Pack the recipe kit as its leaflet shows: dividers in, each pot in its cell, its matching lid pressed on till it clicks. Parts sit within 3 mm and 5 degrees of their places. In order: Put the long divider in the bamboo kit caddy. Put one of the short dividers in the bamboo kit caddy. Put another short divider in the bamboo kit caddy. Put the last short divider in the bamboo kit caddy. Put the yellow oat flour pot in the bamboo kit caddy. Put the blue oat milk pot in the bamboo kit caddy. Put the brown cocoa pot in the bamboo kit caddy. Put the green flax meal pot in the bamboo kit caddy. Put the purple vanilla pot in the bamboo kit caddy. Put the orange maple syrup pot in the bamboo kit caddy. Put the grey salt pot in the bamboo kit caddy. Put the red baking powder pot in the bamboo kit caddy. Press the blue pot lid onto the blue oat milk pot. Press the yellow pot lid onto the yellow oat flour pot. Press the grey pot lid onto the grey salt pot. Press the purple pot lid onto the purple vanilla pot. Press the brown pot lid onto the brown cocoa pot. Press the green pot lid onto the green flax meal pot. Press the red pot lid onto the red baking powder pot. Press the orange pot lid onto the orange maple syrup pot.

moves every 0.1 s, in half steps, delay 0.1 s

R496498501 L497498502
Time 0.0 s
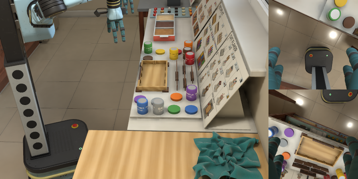C532 R470646611500600500470500595111t519434631i519566631m481566631r481434631e416589557 L478653725500600500530500405112t519566631i519434631m481434631r481566631e409609757

B503499498
B509496492
R500500500 B519492483
L503502498 B528488475
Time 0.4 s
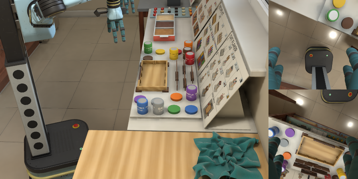C532 R471645609500600500472500596111t519434631i519566631m481566631r481434631e418588555 L482653722500600500528500404112t519566631i519434631m481434631r481566631e415609755

B537485467
B543482461
L499500498 B549479456
B552477453
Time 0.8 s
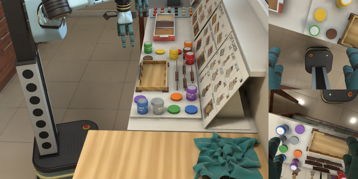C532 R485646594500600500483500599111t519434631i519566631m481566631r481434631e425588546 L508654705500600500517500402112t519566631i519434631m481434631r481566631e444609745

B554476451
B554476451
B553477452
B550479455
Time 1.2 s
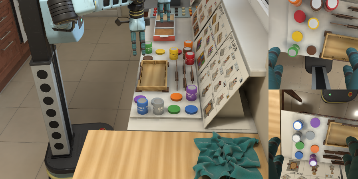C532 R499646572500600500497500600111t519434631i519566631m481566631r481434631e432589534 L537654679500600500503500400112t519566631i519434631m481434631r481566631e479609728

B545481460
B538484466
B530487473
R494496505 B521491481
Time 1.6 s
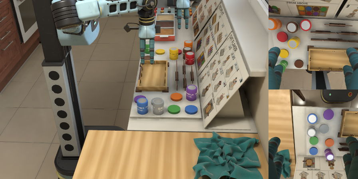C532 R506646556500600500506500600111t519434631i519566631m481566631r481434631e435589526 L555654659500600500494500400112t519566631i519434631m481434631r481566631e499609716

B511495490
hold
hold
hold
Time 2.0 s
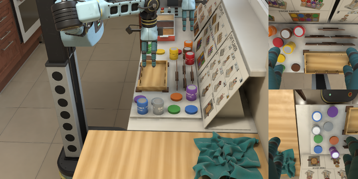C532 R507646552500600500509500600111t519434631i519566631m481566631r481434631e436589522 L558653654500600500491500400112t519566631i519434631m481434631r481566631e507609710

hold
hold
hold
hold
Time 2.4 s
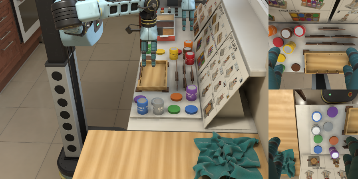C532 R508646552500600500509500600111t519434631i519566631m481566631r481434631e437588522 L558654653500600500491500400112t519566631i519434631m481434631r481566631e507609710

hold
hold
hold
hold
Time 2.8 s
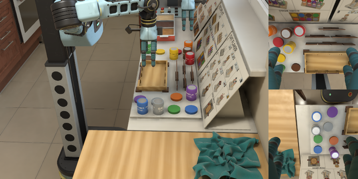C532 R507646552500600500509500600111t519434631i519566631m481566631r481434631e437589522 L558653654500600500491500400112t519566631i519434631m481434631r481566631e507609710

hold
R496498495502506499500
R495500484503518498500
R495504468506532495500e479520489
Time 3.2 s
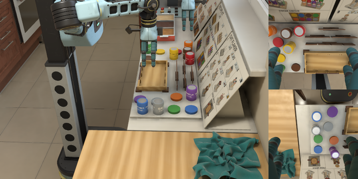C532 R507646552500600501511499599111t519434631i519566631m481566631r481434631e436589522 L558654654500600500491500400112t519566631i519434631m481434631r481566631e507609710

R493510455511546494500e471528485
R493518445516558495500e465540481
R491528443520568497500
R493542449526576500500
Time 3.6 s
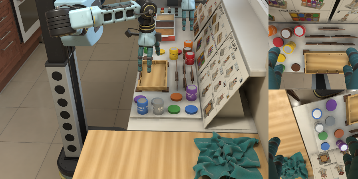C532 R507649543505599509541490591111t519434631i519566631m481566631r481434631e430596518 L558653653500600500491500400112t519566631i519434631m481434631r481566631e507609710

R499556463528580503500e479588476
R506568482532580508500e491598479
R516578508534578514500e512606480
R530582538533570520500e534610489
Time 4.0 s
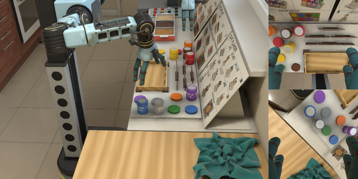C532 R508659538509597524577478560111t519434631i519566631m481566631r481434631e427611515 L558653653500600500491500400112t519566631i519434631m481434631r481566631e507609710

R544582567531562524500e560606496
R556574591524554527500e583590506
R562562609514546527500e598566515
R564548618502538526500e610542524
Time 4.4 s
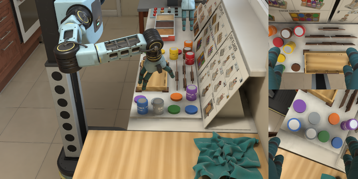C532 R516672551505593537595485527111t519434631i519566631m481566631r481434631e439627515 L558654653500600500491500400112t519566631i519434631m481434631r481566631e507609710

R561534617491532525500e616518531
R557522605482530522500e615494537
R550512590472528517500e608474540
R544504570467526510500e596458542
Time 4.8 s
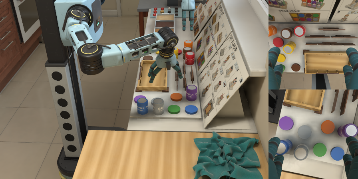C532 R525677567498595532599498512111t519434631i519566631m481566631r481434631e453629519 L558654654500600500491500400112t519566631i519434631m481434631r481566631e507609710

R539498550462524504500e584454543
R535492531464522500500e568450538
R529490518466520496500e554450537 Le500502497
R525488509471516495500e542458531
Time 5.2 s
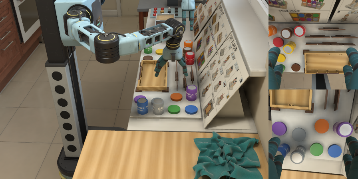C532 R533677575498599510600503497111t519434631i519566631m481566631r481434631e469620527 L558653654500600500491500400112t519566631i519434631m481434631r481566631e507609710

R515490503478512494500e528464523
R508492501488508497500e515482513
Re509490508
hold
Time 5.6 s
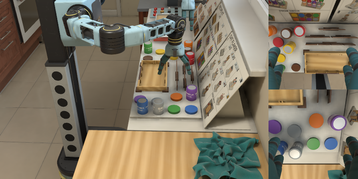C532 R535676575500600500600500491111t519434631i519566631m481566631r481434631e473616530 L558654654500600500491500400112t519566631i519434631m481434631r481566631e507609710

hold
R498498501
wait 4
R497498502
hold
hold
R497498502
hold
hold
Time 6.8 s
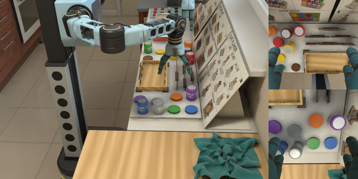C532 R535676575500600501600500491111t519434631i519566631m481566631r481434631e473615530 L558653654500600500491500400112t519566631i519434631m481434631r481566631e507609710

R500502503t500509500i500491500m500491500r500509500 L494506499500492500500t500490500i500510500m500510500r500490500
R502504506497500500500t500512500i500488500m500488500r500512500 L494514495500486500500t500488500i500512500m500512500r500488500
R503508508t500511500i500489500m500489500r500511500 L491522492500480500500t500489500i500511500m500511500r500489500
R503508508t500511499i500490499m500490499r500510499 L490524490500478500500t500489500i500511500m500511500r500489500
R503510508t500511500i500489500m500489500r500511500 L490526490500476500500t500489500i500511500m500511500r500489500
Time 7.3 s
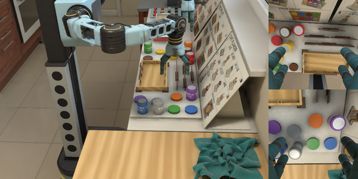C532 R535677575500600500600500491093t519445631i519555632m481555632r481445632e474616530 L558655653500600500497500400094t519555631i519445631m481445631r481555631e507610710

R505508509t500511500i500489500m500489500r500511500 L489528489499474498500t500489500i500511500m500511500r500489500
R505510509t500512500i500488500m500488500r500512500 L487532487499470498500t500489500i500511500m500511500r500489500
R505508509t500512500i500489500m500489500r500511500 L486536485500466500500t500489500i500511500m500511500r500489500
R505510509t500512500i500489500m500489500r500511500 L485540484498462501500t500489500i500511500m500511500r500489500
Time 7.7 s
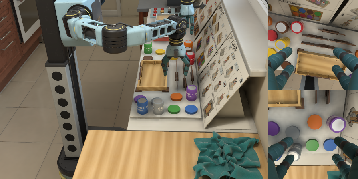C532 R536678576500600499600500491067t519459631i519543631m481543631r481457631e475616531 L556660651500600500512500401068t519541631i519457632m481457631r481543631e508612710

R506510508t500512500i500488500m500488500r500512500 L485540481498462501500t500488500i500511500m500511500r500489500
R506510508t500512500i500488500m500488500r500512500 L484540482500462500500t500488500i500512500m500512500r500488500
R506510508t500512500i500488500m500488500r500512500 L486540483500462500500t500487500i500512500m500512500r500488500
R506512511i500487500m500487500r500513500 L485540484500462500500t500489499i500513499m500513499r500487499
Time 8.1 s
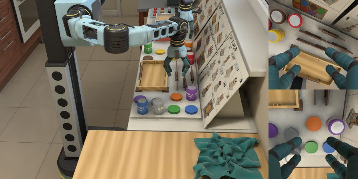C532 R538680578500600499600500491038t519475631i519529632m481529632r481471632e476617533 L554667648500600500533500406040t519526632i519470632m481470632r481530632e508615709

R507514512t500506500i500492500m500492500r500508500 L485542484500462500500t500494499i500509499m500509499r500489499
R508514514i500494500m500494500r500506500 L485542484499462498500t500497500i500506500m500506500r500494500
R508514514t500504499i500494498m500494498r500506498 L485540484499462498500t500499500i500502500m500502500r500499500
R507516512t500511496i500484494m500484494r500516494 L485540481499462498500t500492497i500512496m500512496r500489496
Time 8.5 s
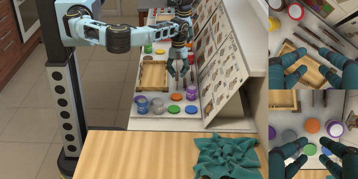C532 R539683579500600499600500491018t519484631i519518632m481518632r481482632e478618534 L552674645500600500553500415018t519516631i519482631m481482631r481517631e508618707

R509516511t500501500i500498500m500498500r500502500 L485540481500462500500t500499500i500502500m500502500r500498500
R509514511t500497501 L485540481500462500500t500493498i500512496m500512496r500488496
R509514511 L485540484500462500500t500503502i500497502m500497502r500503502
R507514512 L485540484500462500500t500503501
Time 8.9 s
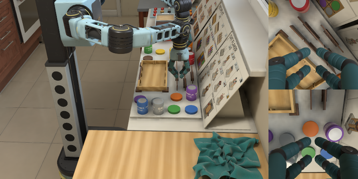C532 R541685581500600499600500491008t519487630i519512630m481512630r481488630e480619536 L550681641500600500570500429007t519512630i519488630m481488630r481512630e509621706

R507514512 L485540484500462500500
R507512512i500501500m500501500r500499500 L486540483500462500500
R507512509 L485540484500462500500i500499500m500499500r500501500
R507510509 L486540483499462498500
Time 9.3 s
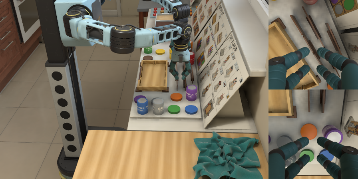C532 R542688583500600499600500491013t519485631i519514631m481514631r481486631e482620538 L548688638500600500584501446013t519515631i519485631m481485631r481515631e509624703

R505510509 L484540482499462498500
R505510509 L485538484499464498500
R505512509 L486536485500466500500
R506512511 L487532487500470500500
